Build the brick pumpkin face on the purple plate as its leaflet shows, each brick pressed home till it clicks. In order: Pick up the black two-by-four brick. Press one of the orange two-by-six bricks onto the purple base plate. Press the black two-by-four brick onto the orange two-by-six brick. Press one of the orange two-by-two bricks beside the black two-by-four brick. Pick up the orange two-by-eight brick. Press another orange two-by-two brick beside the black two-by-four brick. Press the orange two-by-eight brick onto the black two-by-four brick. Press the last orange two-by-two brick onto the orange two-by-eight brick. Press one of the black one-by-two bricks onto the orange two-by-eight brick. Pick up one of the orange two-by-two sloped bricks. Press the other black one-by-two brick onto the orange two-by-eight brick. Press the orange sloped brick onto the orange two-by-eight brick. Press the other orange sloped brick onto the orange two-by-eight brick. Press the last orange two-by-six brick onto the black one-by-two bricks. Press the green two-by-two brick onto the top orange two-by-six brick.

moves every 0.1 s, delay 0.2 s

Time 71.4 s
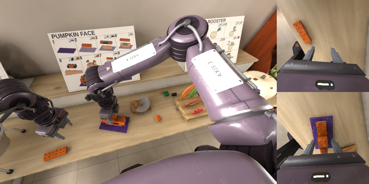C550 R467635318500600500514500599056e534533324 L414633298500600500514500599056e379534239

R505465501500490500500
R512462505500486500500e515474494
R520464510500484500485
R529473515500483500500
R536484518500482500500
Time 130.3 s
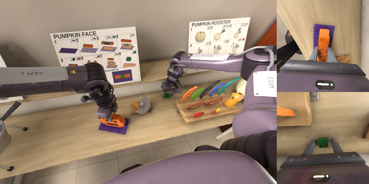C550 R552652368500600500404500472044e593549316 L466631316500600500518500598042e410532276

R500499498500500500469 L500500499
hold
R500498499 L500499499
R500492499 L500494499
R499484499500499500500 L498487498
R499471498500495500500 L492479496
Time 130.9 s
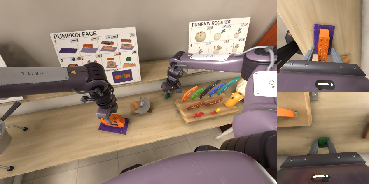C550 R552651368500600500404500472030e594548316 L466631316500600500518500598056e410531276

R499459499500491500500 L484474493500499500500
R499451498500489500500 L471482488
R498447497500488499500 L459494484
R491448495500487499500e496476497 L454500482
R483452490499487500500e490467498 L454501483500499500500
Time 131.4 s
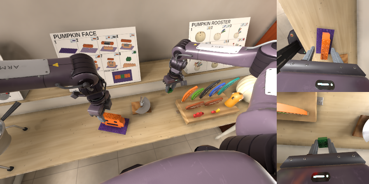C550 R552631368500600500409500458030e597541312 L456622312500600500517500599056e399527266

R472464483499487500500e486470500 L454502482
R463478476500487499500e484481504 L454502482
R457491472500487499500e481485507 L454503482e478503467
R454498472499487500500e477484509 L454502482500499500500e481503467
R454502472499487501500e474488510 L454502482
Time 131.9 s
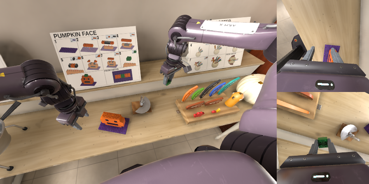C550 R538611360501600500422501437030e591527313 L431622303501600500516500599056e385527248

R454503471500487501500 L456502483
R454503471500488500500 L463502485
R454502472500488500500 L471501488
R454502472500487501500 L479501492500499501500
R454502472500487501500e463495509 L487500495
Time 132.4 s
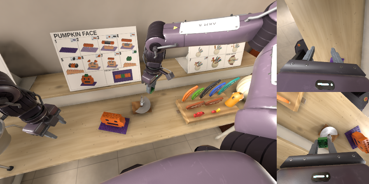C550 R512613344501600500440501420030e576522318 L408623295501600500515500599056e377532230

R455502472500487501500e459495507 L495499497
R455502472500487501500e458497505
R455503472500487500500e456499503
R456503473500487500500e455499500
R457505473499488501500
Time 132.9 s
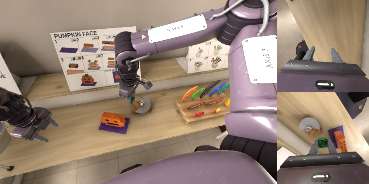C550 R487614329501600500462501407030e554520321 L403624293500600500514500599056e376533227

R461508475499489501500
R474514483500492501500
R487518491501495501500
R497515497
R500509499
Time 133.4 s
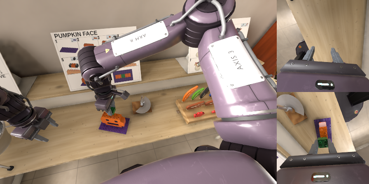C550 R467620317501600500481500402030e536523321 L404624293500600500514500599056e377533228

R501504499500500500500
hold
hold
R502499500
hold
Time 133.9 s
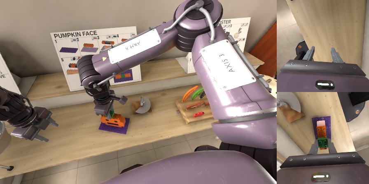C550 R466624316500600500482500402030e535525321 L404624293500600500514500599056e377533228

hold
hold
R503500500 L502499500
hold
L502499500
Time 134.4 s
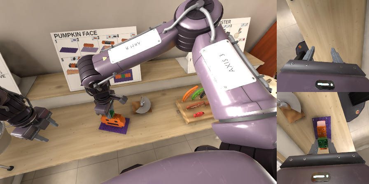C550 R467624317500600500482500402030e535525321 L404624293500600500514500599056e377533228

hold
R502499499
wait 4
R501500500
R501501499
R502502499
R502503499
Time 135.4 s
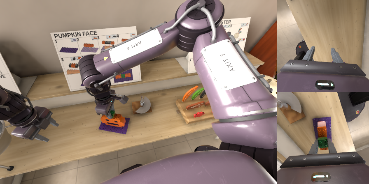C550 R467624317500600500482500402030e535525321 L404624293500600500514500599056e377533228

R501503499
R501503499
R501504499
R501507500
R501508500 L501499500
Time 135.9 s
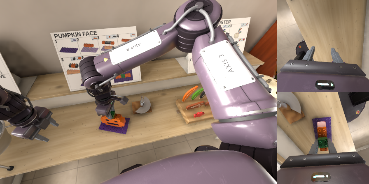C550 R467625317500600500482500402030e535525322 L404624293500600500514500599056e376533228

R501507499
hold
hold
hold
R501504499
R501501499499500500526
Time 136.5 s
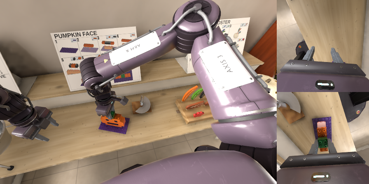C550 R467626317500600500482500402030e534526322 L404624294500600500514500599056e376533229

hold
hold
hold
hold
hold
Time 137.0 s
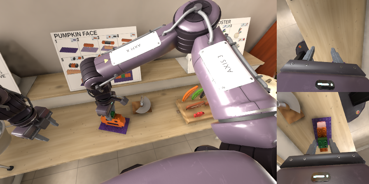C550 R467626317501600500482500402056e535526322 L404624293500600500514500599056e377532228

R502497500
R502493500
R503486500501500500534
R509477502
R519471505
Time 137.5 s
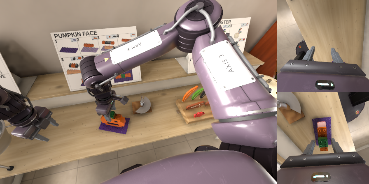C550 R467623317501600500482500402056e536524321 L404624293500600500514500599056e377532228

R533475511
R544484515e543490499
R549489517e545492497
R548490516
R541491514
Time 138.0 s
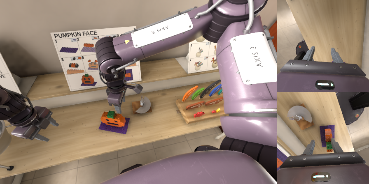C550 R486612324500600500482500402068e556518320 L404623293500600500514500599056e376532228

R534493511
R524495508
R516497504
R508498502
hold
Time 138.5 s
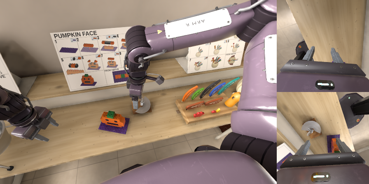C550 R502609329500600500482500402090e572518317 L404624293500600500514500599056e376533228

hold
hold
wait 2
R500499499
hold
R500500499
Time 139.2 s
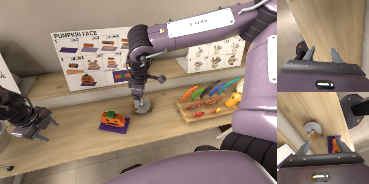C550 R502608330501600500482500402090e572517317 L404624293500600500514500599056e376533228

hold
hold
hold
hold
hold
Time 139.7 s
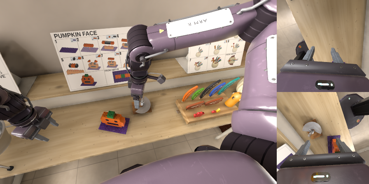C550 R502609330501600500482500402090e572517317 L404624293500600500514500599056e376533228

hold
hold
hold
hold
hold
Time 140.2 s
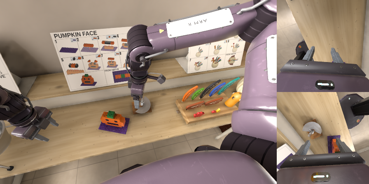C550 R502609330501600500482500402090e572517317 L404624293500600500514500599056e376533228

done
